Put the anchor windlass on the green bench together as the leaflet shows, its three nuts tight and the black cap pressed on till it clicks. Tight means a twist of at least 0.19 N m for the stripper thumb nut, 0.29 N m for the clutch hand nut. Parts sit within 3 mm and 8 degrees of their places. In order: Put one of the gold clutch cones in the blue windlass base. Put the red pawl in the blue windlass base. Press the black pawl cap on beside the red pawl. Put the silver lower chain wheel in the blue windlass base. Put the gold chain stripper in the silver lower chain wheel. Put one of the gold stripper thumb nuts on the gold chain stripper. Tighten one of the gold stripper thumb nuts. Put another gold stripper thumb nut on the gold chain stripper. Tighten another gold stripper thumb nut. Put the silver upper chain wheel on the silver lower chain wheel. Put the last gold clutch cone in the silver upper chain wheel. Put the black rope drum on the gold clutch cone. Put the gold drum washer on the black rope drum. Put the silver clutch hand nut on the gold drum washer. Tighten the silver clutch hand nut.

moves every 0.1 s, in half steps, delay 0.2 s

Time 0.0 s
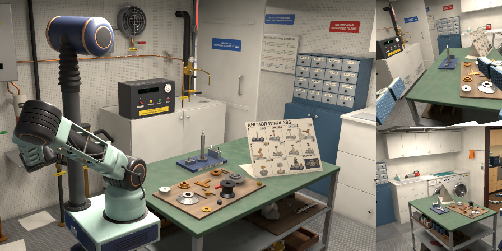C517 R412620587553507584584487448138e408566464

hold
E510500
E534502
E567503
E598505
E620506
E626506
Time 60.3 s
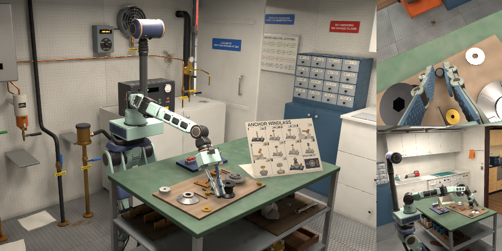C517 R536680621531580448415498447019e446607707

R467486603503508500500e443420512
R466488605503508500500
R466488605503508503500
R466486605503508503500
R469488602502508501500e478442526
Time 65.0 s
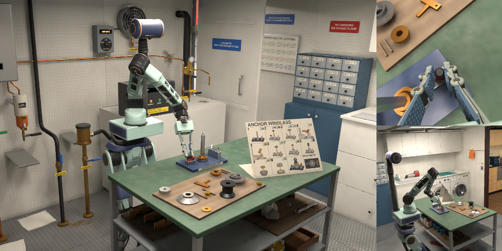C517 R503678719518579441405498469019e437561728

hold
hold
R499512502
R499506502
R500500503e491500498
R500494503
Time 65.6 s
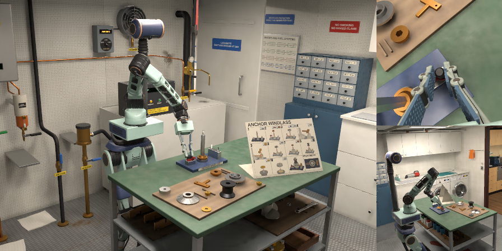C517 R503678719518579442405499469019e436560728

hold
hold
R500494503500500500515
hold
hold
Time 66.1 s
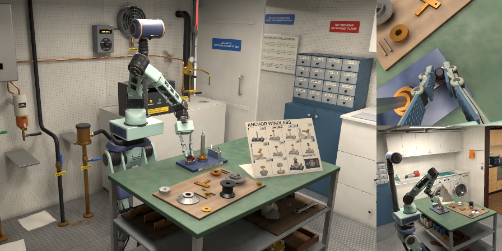C517 R503678719517580443405498469020e436561728

hold
hold
hold
R498480499
R499464492500498500503
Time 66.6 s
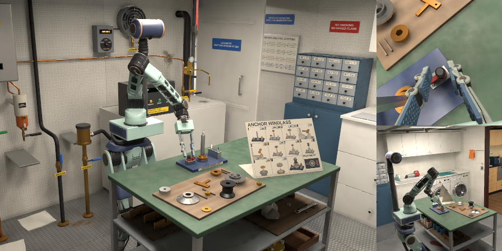C517 R503678720517580443405499469034e435560728

R499466465500496500500
R501478430502494501507
R501492409502492501500e449508488
R500500401500492500504e453518478
R499502397501492498500e460520479
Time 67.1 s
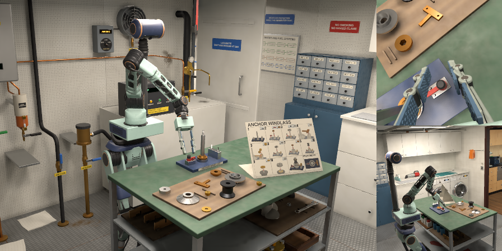C517 R503671709519581444406498466041e425556731

R499502399503492500504e467520480
R499502399500490500500e473524479
R499504399500490500504e477526478
R499502399500490500500e483530477
R499502397502492501504e485534474
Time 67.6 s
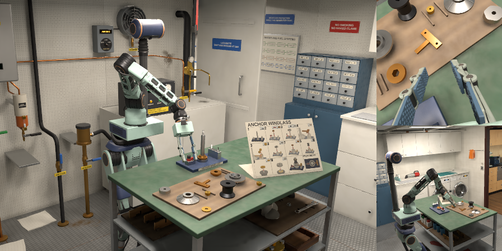C517 R504672682523582448409499458051e416562725

R499502399502492501500e489538472
R499502399500490500500e492542469
R497504398500490500500e493548468
R499504399500492500503e497556466
R500504401500492500500e500562466
